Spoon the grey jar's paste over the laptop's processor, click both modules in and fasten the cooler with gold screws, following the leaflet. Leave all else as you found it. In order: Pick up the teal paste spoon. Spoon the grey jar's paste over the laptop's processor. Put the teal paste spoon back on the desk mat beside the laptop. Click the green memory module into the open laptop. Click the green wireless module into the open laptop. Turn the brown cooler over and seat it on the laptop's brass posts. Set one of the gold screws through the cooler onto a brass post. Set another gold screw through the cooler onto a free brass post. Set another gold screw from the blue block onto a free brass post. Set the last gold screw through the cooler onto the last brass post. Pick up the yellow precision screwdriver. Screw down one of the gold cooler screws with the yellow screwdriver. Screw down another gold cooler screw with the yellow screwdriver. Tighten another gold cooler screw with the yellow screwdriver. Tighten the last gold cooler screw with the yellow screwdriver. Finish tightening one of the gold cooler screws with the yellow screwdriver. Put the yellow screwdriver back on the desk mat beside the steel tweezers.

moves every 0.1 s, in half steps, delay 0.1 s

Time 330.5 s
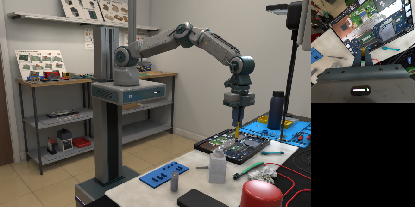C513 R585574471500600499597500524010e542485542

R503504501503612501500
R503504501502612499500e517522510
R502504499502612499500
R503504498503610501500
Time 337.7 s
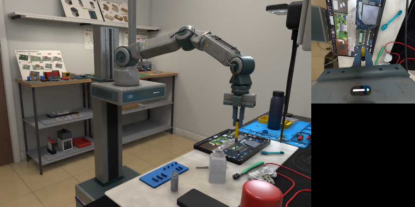C513 R586574471501600500578499438010e544488544

R502506496503610501500
R501506497502612499500
R499506498502612499500
R499506498500604500500
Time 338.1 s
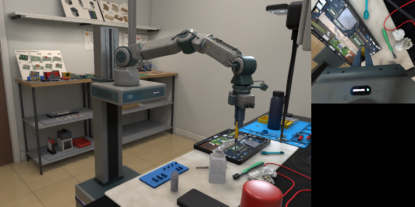C513 R587574470500600500510500400010e546492545

R502502499501566502500
R500500500501526502500
R498496501e503502501
R497494499502494499500e501502502
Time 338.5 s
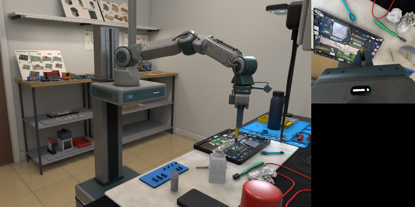C513 R587574470500600499471499404010e547493546

R498494501500456500500
R499498503498414501500
R501498504498394501500
R498498504498392501500
